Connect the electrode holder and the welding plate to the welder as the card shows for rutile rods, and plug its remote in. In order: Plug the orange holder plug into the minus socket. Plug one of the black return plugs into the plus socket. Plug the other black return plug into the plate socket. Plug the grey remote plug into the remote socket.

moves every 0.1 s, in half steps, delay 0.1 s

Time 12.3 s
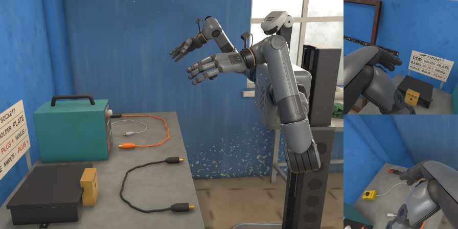C519 R508555665429553453460524588096t517487622i529606624m506607625r482607621e600580716 L526554507431561540565527571096t517513622i529394624m506393625r482393621e597610467

hold
B505500500
B517500500
B530500500
B534500500
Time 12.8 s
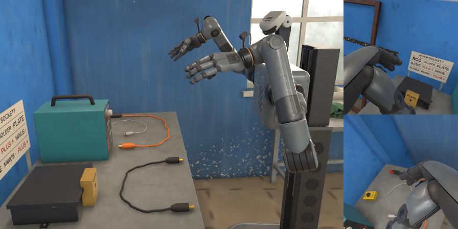C519 R503554665429552453460524588096t517487622i529606624m506607625r482607621e593580716 L520554508431560540565528571096t517513622i529394624m506393625r482393621e590610467

B527500500
hold
hold
hold
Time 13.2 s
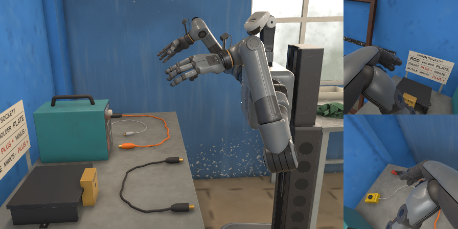C519 R492556666430553453460525588096t517487622i529606623m506607625r482607621e586580716 L509555508431561540565527571096t517513622i529394623m506393625r482393621e583610468

hold
hold
hold
hold
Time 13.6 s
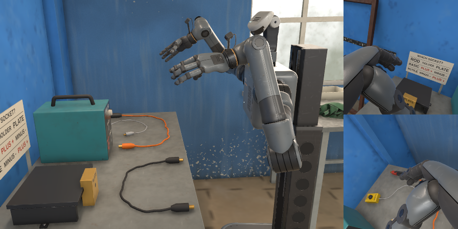C519 R494555666429553453460525588096t517487622i529606623m506607625r482607621e586580716 L512554508431561540565527571096t517513622i529394624m506393625r482393621e584610468

hold
hold
hold
hold
